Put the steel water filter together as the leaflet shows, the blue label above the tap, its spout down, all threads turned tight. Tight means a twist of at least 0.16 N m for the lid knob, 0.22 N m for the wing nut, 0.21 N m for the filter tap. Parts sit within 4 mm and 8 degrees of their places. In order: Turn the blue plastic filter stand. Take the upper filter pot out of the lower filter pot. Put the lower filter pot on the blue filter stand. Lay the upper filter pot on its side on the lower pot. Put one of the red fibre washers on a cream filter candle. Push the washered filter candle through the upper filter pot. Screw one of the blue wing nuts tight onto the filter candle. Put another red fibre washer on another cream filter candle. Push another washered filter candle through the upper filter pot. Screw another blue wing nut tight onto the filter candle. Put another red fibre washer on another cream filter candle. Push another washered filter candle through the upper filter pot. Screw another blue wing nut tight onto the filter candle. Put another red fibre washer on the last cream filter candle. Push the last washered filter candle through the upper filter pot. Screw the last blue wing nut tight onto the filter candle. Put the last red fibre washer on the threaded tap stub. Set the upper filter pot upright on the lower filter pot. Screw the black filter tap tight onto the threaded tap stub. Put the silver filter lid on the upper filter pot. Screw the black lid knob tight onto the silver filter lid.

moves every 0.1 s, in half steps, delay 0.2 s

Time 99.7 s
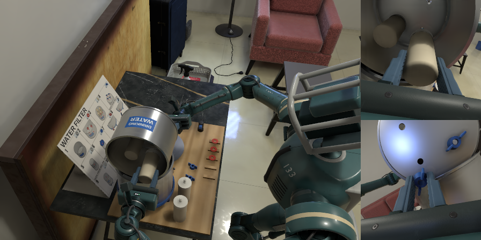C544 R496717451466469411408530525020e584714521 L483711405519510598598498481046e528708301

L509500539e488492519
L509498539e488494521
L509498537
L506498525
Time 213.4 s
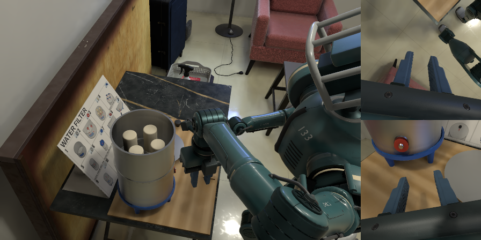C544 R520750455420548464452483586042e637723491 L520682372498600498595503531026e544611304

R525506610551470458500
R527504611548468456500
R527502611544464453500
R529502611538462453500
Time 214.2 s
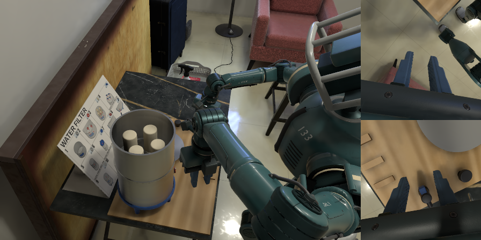C544 R531752502481598490407485534039e616695521 L520682372498600497595503531026e544611304

R506500523
R502502500502498498500
R500502498
R498500500500500500500
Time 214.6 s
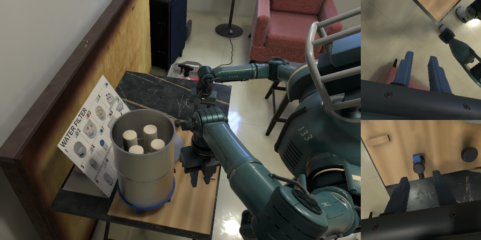C544 R534751513500600500402500519039e609693522 L520682372498600497595503531026e544611304

hold
R500500500
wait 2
R502534498
R504566496
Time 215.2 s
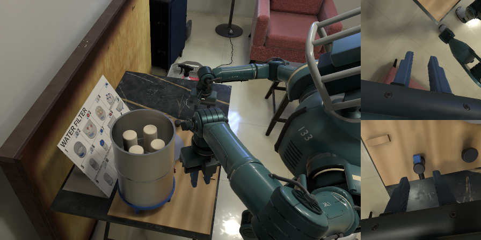C544 R534751513500600500402500519039e608693522 L520682372498600498595503531026e544611304

R504570496500502500500e501530484
R502554500
R502542500500500500500
R500532500
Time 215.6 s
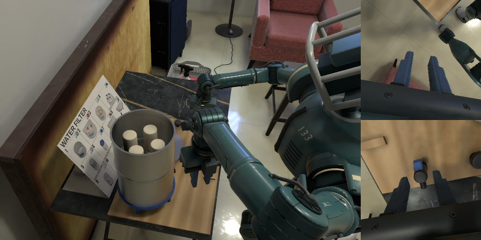C544 R535761513500600500402500519039e609697520 L520682372498600497595503531026e544611304

R500520500
hold
hold
R500498500500500500461
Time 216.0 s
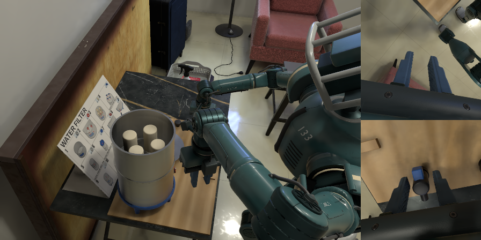C544 R535768513500600500402500519039e608699518 L519682372498600498595503531026e544611304

hold
hold
hold
hold
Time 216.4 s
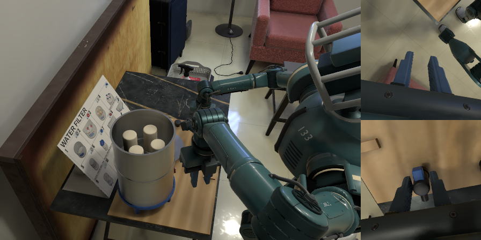C544 R535768513500600500402500519025e608699518 L520682372498600498595503531026e544611304

hold
hold
hold
R499458492498502506500
R496422478493508513500
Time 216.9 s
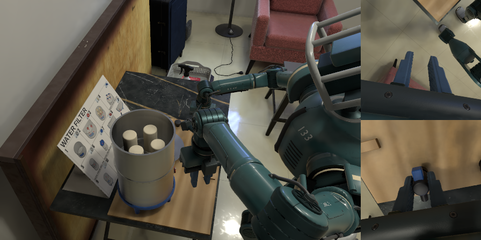C544 R535768513500600500402500519023e608699518 L520682372498600498595503531026e544611304

R492434445484518531500
R485470413474528550500e574484508
R482490392463534561500e587496497
R481494388457532563500
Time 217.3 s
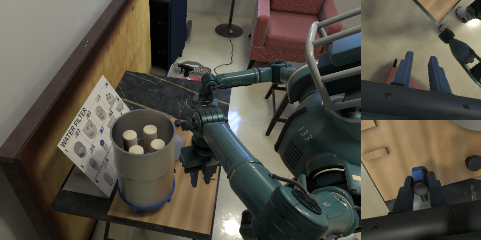C544 R534757507489599495404490526023e614694522 L520682372498600498595503531026e544611304

R483494388451530560500
R483492388447528560500
R487490389445526558500
R488488393443522556500
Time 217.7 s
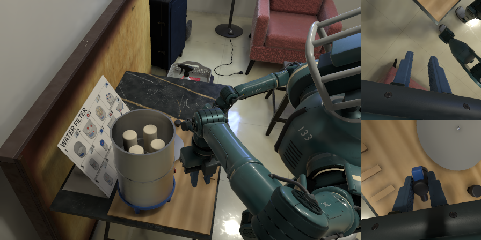C544 R530755484445580475424465554023e631696519 L520682372498600498595503531026e544611304

R490488395444516554500
R490488403446514552500e475520492
R485490415450510544500e448524498
R476490422457504537500
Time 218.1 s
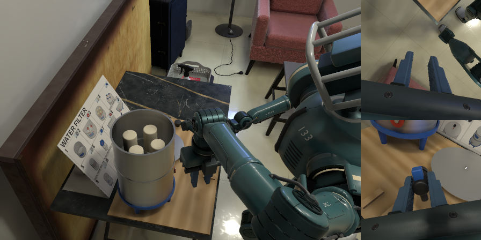C544 R528753461416538461449467580023e642709506 L520682372498600498595503531026e544611304

R463490437472500524500 L500500500
R451494458487500511500
R464498479
R484500495
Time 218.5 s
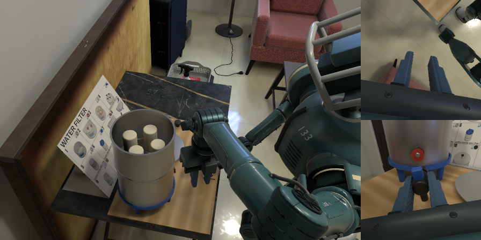C544 R523751445408502460460482590023e631717502 L520682372498600497595503531026e544611304

hold
hold
R500500500
hold
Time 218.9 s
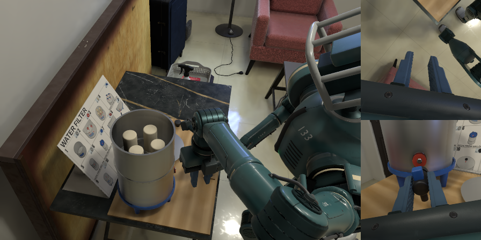C544 R518751442408500460460483590023e627719500 L520682372498600497595503531026e544611304

R494498496
R481492488
R469486484500502502500
R469488484
R475492488
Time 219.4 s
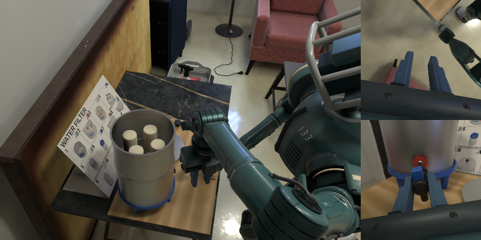C544 R516750440408500460461483590023e626720498 L520682372498600497595503531026e544611304

R479496490
R485498493
R490500495
R494500498488500495500
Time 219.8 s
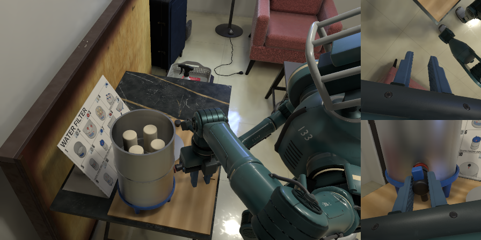C544 R510748438408499461461483591023e623723495 L520682372498600497595503531026e544611304

R494500498463500485500
R496500498440500475500
R496500500430500472500
R498500500440500475500
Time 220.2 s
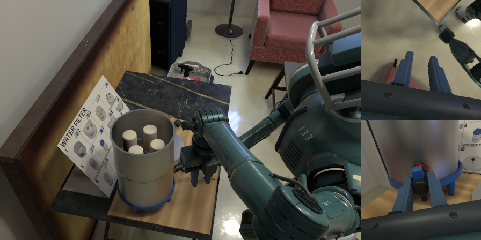C544 R510748437408500461461501592023e621723495 L520682372498600498595503531026e544611304

R504500502465500485500
R508500503
R510500503
hold
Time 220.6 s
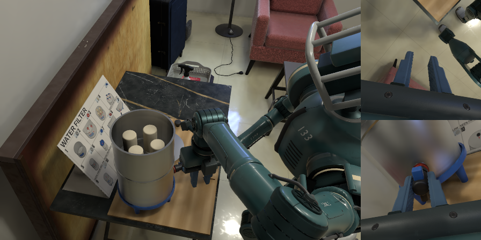C544 R510748437408500461464537586023e619722498 L519682372498600498595503531026e544611304

R506500502
hold
R502500502490498497500
R500500500467500487500
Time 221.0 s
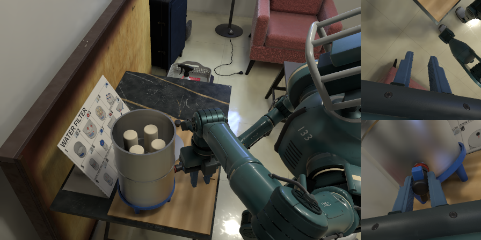C544 R511748438408500461464537585023e619721498 L519682372498600498595503531026e544611304

R498500500448500478500
R496500498440500475500
R494500498448500478521
R494500498471500488500
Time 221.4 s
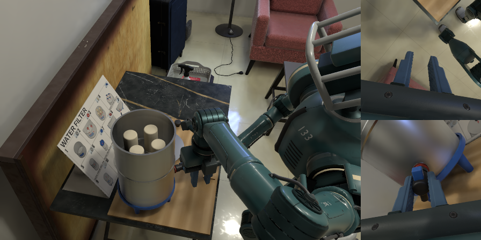C544 R511748438408500461469562572023e618720499 L520682372498600498595503531026e544611304

hold
hold
hold
hold
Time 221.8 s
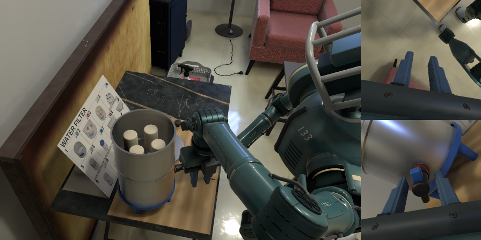C544 R510748437408500461475577559044e616720500 L519682372498600498595503531026e544611304

R504496498500498500512
R516488499
R524490496
R523506484502498500500
R516514471504498502500
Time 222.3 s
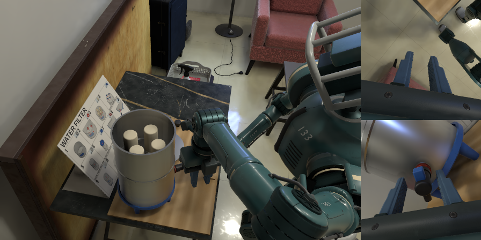C544 R511747437408500461475577559053e617719501 L519682372498600498595503531026e544611304

R515508463504500502500
R515496465504502502500e523522468
R513482469504500502500
R510472475506500502500
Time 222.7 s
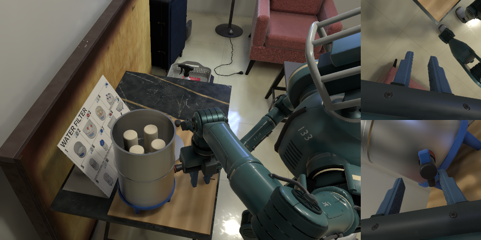C544 R515749432408500460474575561056e620721498 L519682372498600498595503531026e544611304

R505464484506500502500
R500462496
R495464510504500502500
R490466521504500502500
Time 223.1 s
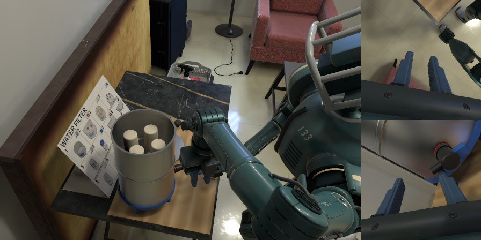C544 R518743427408500460473572563056e625724493 L519682372498600498595503531026e544611304

R488470527504500502500
R488478529506500502500
R487492533506500502500
R485504533504500502500
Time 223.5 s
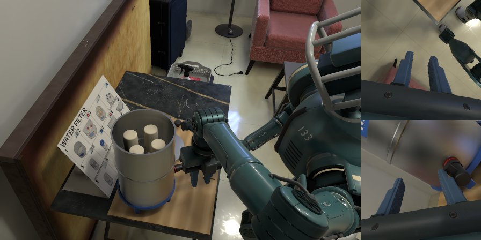C544 R516736430408500460472571565056e628724493 L520682372498600498595503531026e544611304

R486516531504500502500
R488528525504500502500
R493536517504500502500
R498540506504500500500
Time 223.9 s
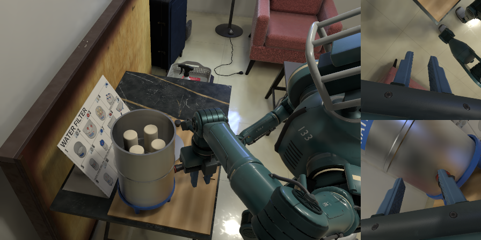C544 R513737437408500460470568567055e624720499 L520682372498600498595503531026e544611304

R503538490506500500500
R508536479506500500500
R510534473504500500500
R513530469504500500500
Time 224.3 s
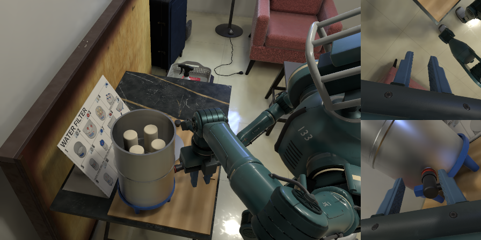C544 R512744438408500460469565570055e620719501 L520682372498600498595503531026e544611304

R515516467504500502500
R515502465504500502500
R515486465504500502500
R513476469504500500500
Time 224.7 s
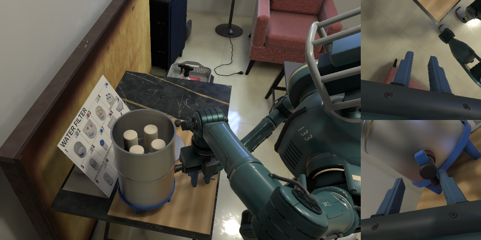C544 R515750432408500460469562572056e620722497 L519682372498600498595503531026e544611304

R508468479504500502500
R503464492506500502500
R498462506
R493464515504500502500e521502488
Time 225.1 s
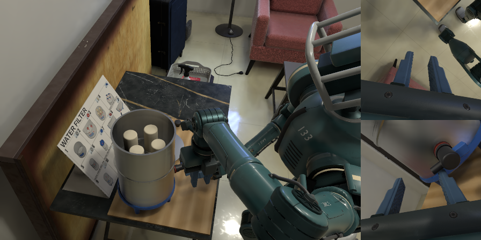C544 R517746426408500460468560574056e625725492 L520682372498600498595503531026e544611304

R490466521504500502500e517502491
R490472525506500502500e510498499
R487484531506500502500e495490518
R485498533504500502500e481482537
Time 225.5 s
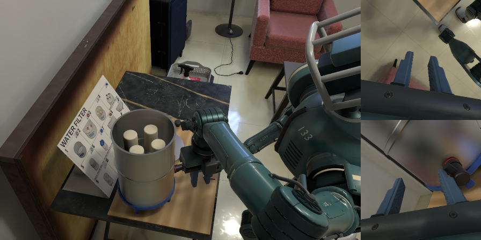C544 R516738428408500460467557575056e630726489 L520682372498600498595503531026e544611304

R483512533504500502500e468478548
R486522531504500502500e466476545
R490532523504500502500e469480534
R495530514504500502500e476488520
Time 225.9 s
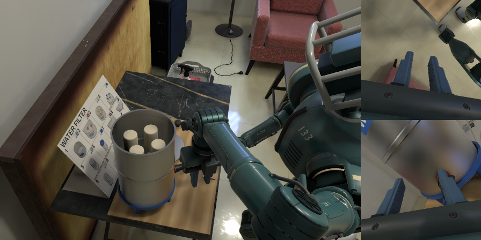C544 R513737435408500460466554577055e626723495 L520682372498600498595503531026e544611304

R498518506e489496507
Re498500500
R500502498
hold
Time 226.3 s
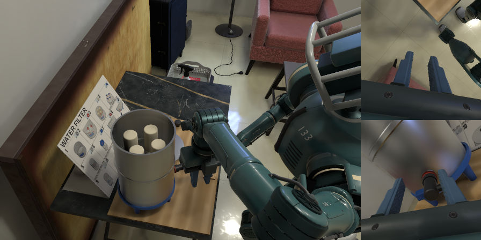C544 R512742438408500460465551578055e621720500 L519682372498600498595503531026e544611304

R502508496
R505522490502500500500
R505534482504500500500
R508536479504500500500
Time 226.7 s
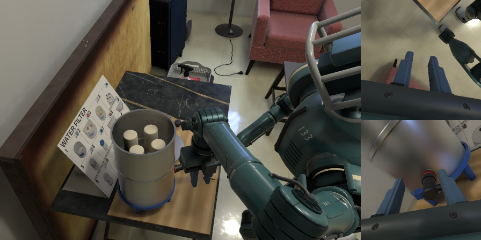C544 R512743438408500460465551579056e621720500 L520682372498600498595503531026e544611304

R510532475504500500500
R513522469504500502500
R515508465504500502500
R515494465506500502500
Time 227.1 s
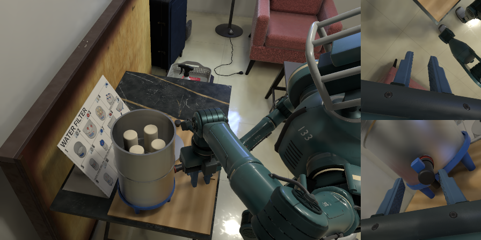C544 R513750434408500460465549580056e620722497 L520682372498600498595503531026e544611304

R513482467
R510472475504500500500
R505466486504500502500
R500462498504500502500
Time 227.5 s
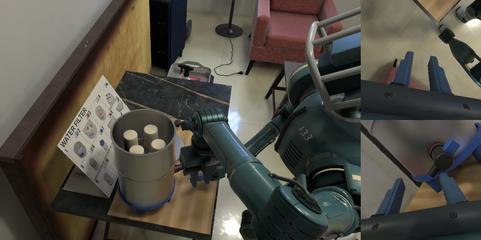C544 R516750427408500460465545582056e624725491 L519682372498600497595503531026e544611304

R495462510506500502500
R493462515
R492468521504500502500
R488478527504500502500
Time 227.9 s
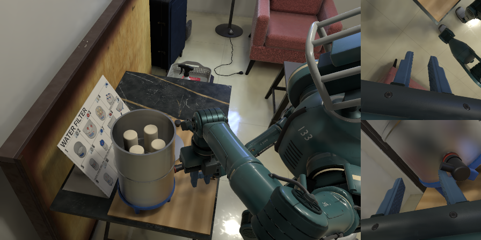C544 R517742426408500460464542583056e629727487 L519682372498600498595503531026e544611304

R485492533506500502500
R483504535
R485518533504500502500
R488528527506500502500
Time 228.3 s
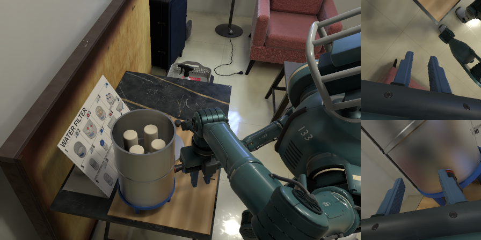C544 R514737431408500460463539584055e629726489 L520682372498600498595503531026e544611304

R493534517
R500540504504500500500
R503542492504500502500
R505542484506500502500
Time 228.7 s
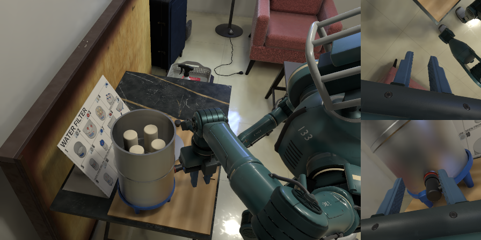C544 R512743437408500460463536585055e622721498 L519682372498600498595503531026e544611304

R508536481
R512528473504500500500
R515514467504500500500
R515502463504500500500
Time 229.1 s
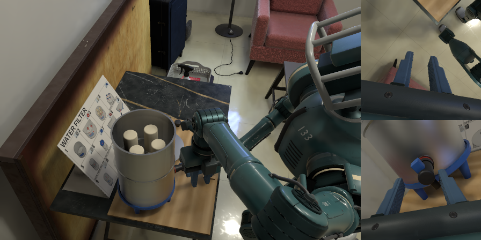C544 R513751434408500460462533587056e619722497 L519682372498600498595503531026e544611304

R513490465504500502500
R512478471506500502500
R508468481
R503462492504500502500
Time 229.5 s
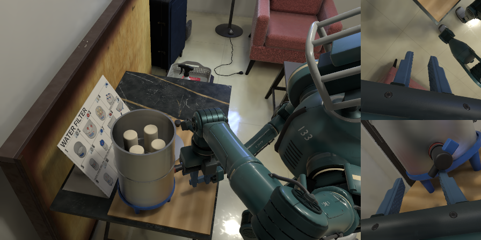C544 R516752427408500460462530588056e622726491 L519682372498600497595503531026e544611304

R498460504504500502500
R495460510506500502500
R493464515
R490474523504500502500
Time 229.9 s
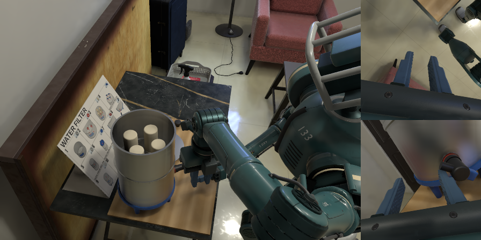C544 R517745425408500460461526588056e628727487 L519682372498600498595503531026e544611304

R487486531504500502500
R485498535506500502500
R483510535
R486522531504500502500
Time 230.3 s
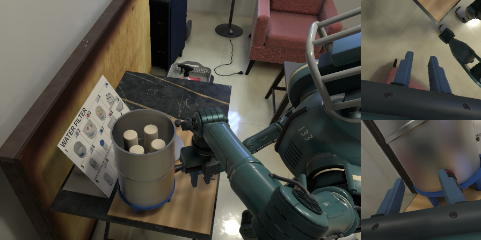C544 R515739429408500460461523589055e629726488 L520682372498600498595503531026e544611304

R490532523504500502500
R495538510506500502500
R498536502516502505496
R496524502541502515500
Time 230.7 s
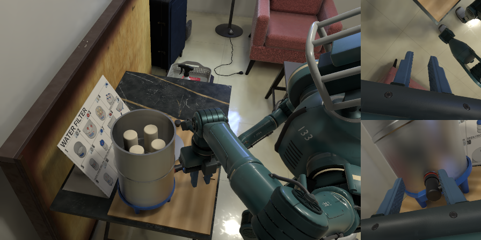C544 R512743435409500460460519590055e622722497 L520682372498600498595503531026e544611304

R494510506562500525494
R491502509570500530500
R493502507562500525500
R498502504535500513500
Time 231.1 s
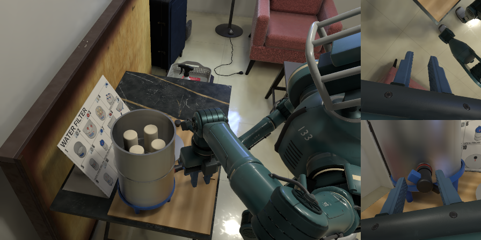C544 R511748436408500460460491591046e621723496 L520682372498600498595503531026e544611304

hold
R500498500
hold
R498500498502500502500
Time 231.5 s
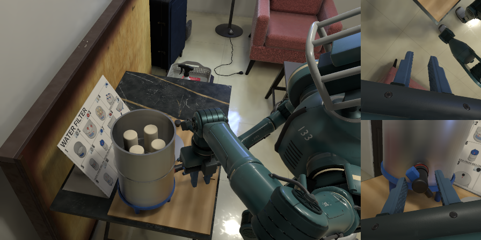C544 R510748437408501460463461584046e622724495 L520682372498600498595503531026e544611304

R494502496506500504500
R492502495508500505460
R494500498506500502460
R498500498502500500460
hold
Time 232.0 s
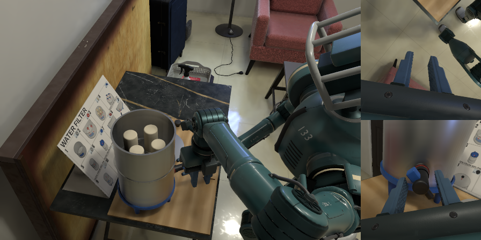C544 R509748437408500460464457583041e621724494 L519682372498600498595503531026e544611304

hold
hold
R500500500492500497500
R500500500471500488500
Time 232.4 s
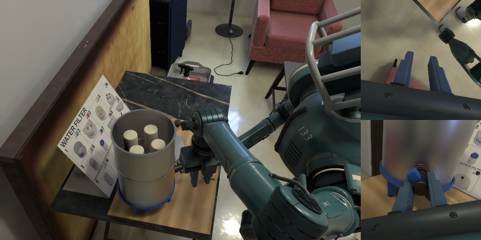C544 R509748437408500460464456582023e621724494 L519682372498600498595503531026e544611304

R500500500453500480500e495496508
R500500500446500478500
R500500500444500477500
R500500500444498477500
